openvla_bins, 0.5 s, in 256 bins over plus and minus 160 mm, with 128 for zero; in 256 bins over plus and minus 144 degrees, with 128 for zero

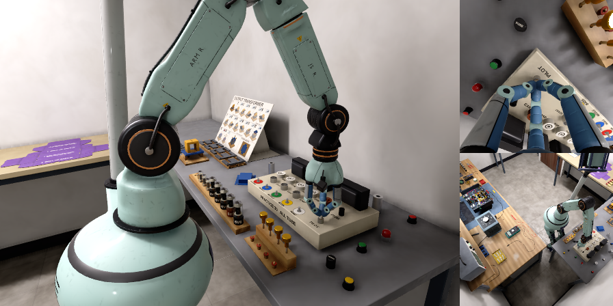R 244 153 733, 6 94 33, -63 -22 74, 0, tips 0 -7 146, 7 3 146, -6 3 146. Base. Camera 493, -5 -94 -33

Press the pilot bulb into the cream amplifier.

127 105 119 128 128 128 0 128 128 128 127 128 128 129 127 128 128 128 128
